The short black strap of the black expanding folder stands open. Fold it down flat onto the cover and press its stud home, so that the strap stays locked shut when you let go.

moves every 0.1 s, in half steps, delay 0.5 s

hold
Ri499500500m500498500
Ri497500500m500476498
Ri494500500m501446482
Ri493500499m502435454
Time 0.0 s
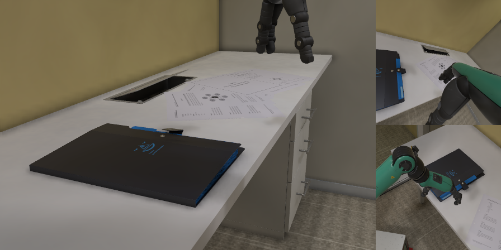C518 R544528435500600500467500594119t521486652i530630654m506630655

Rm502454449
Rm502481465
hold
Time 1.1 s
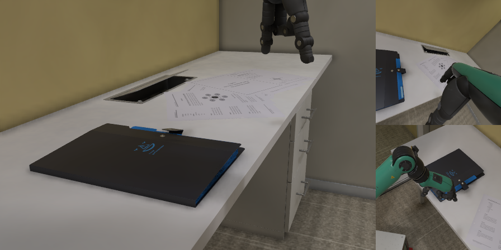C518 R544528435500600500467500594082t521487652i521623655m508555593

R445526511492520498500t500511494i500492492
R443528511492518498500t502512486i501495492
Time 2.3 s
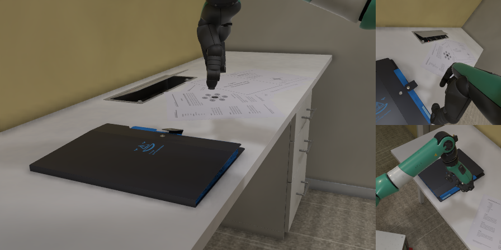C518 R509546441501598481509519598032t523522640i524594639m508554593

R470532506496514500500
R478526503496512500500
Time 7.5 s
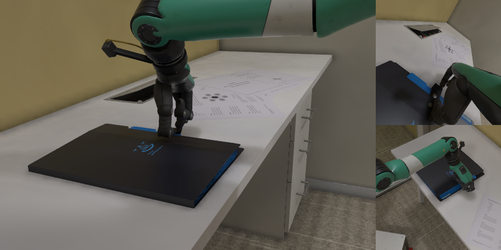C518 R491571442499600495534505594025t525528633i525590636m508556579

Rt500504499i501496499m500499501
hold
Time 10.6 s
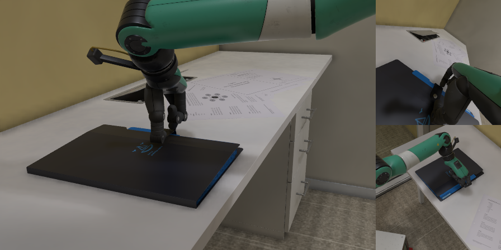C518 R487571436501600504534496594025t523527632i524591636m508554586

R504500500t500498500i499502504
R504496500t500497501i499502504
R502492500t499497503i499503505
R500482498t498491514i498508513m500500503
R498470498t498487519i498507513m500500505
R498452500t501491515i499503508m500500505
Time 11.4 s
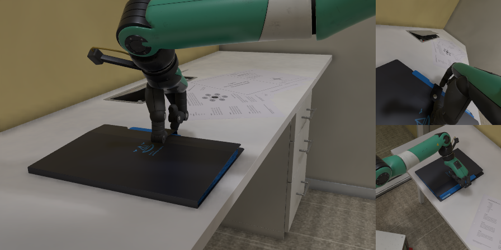C518 R488570437502600504534495594028t523525632i524593640m508554586

R502438500t501499500
R500444500i500501500
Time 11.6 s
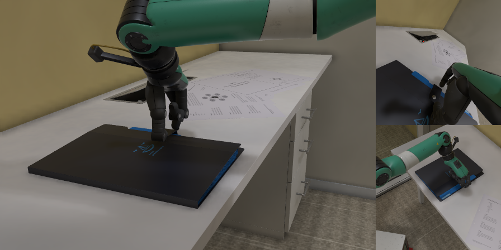C518 R488569437502600504534495594031t523524635i523595643m508554586

R498454500t499501500
R498474500
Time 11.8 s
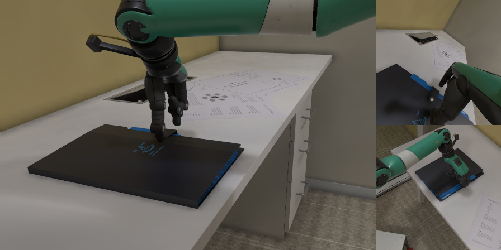C518 R488563436501600505533495594045t522513651i521602654m508554591

hold
hold
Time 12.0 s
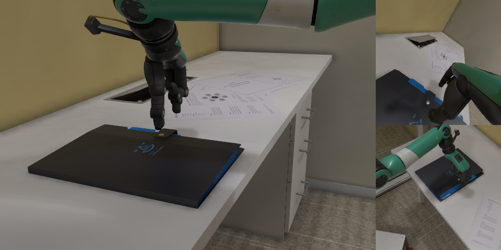C518 R488556436501600505533495594046t522512654i521603655m508554592

hold
hold
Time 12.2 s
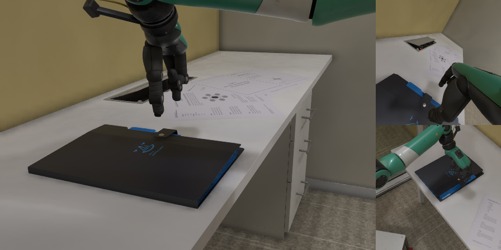C518 R488549436501600505533495594047t523511653i521604655m508554592

hold
hold
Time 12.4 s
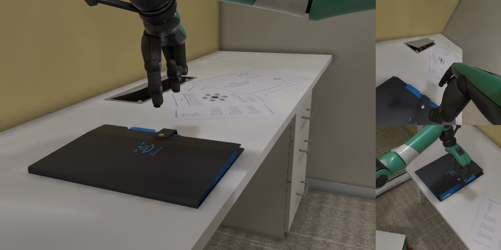C518 R488546436501600504533495594047t522511653i521604655m508554592

hold
hold
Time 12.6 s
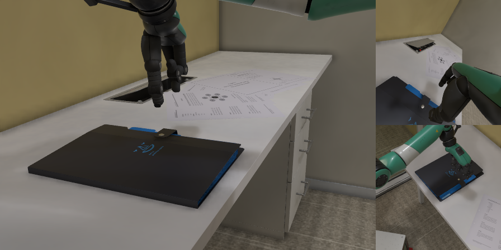C518 R488546436501600504533495594047t521512653i521604655m508554592

hold
hold
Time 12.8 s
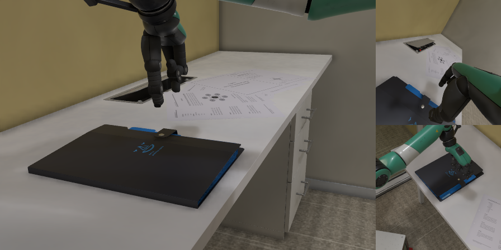C518 R488546436501600504533495594047t521512653i521604655m508554592

hold
hold
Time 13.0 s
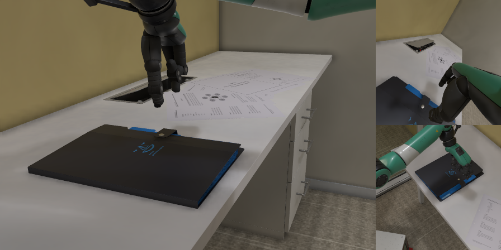C518 R488546436501600504533495594047t521512653i521604655m508554592

hold
hold
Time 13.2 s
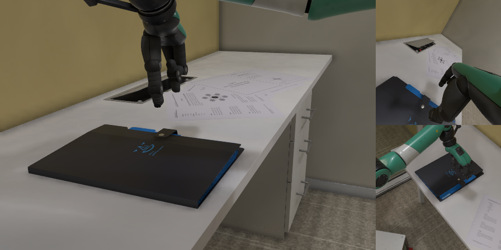C518 R488546436501600504533495594047t521512653i521604655m508554592

done
